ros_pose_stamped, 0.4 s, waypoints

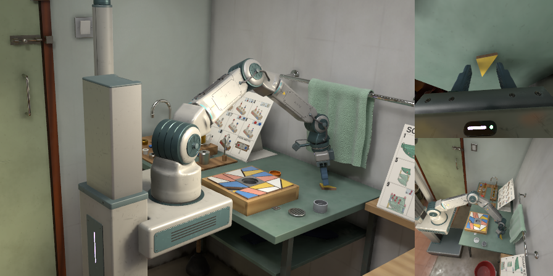R 727 -61 38, 16 -17 -97, 75 66 1, 47. Base. Camera -771 -1030 717, 65 70 -29, 74 -67 3
pose: {position: {x: 0.7266, y: -0.0612, z: 0.0379}, orientation: {x: 0.411, y: 0.904, z: -0.045, w: 0.107}}
gripper: {position: 0.0473}
base: {forward: 0.0000, left: 0.0000, turn_left: 0.000}

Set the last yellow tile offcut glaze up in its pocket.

pose: {position: {x: 0.7237, y: -0.0607, z: 0.0386}, orientation: {x: 0.623, y: 0.782, z: -0.010, w: 0.013}}
base: {forward: 0.0002, left: 0.0000, turn_left: -0.001}
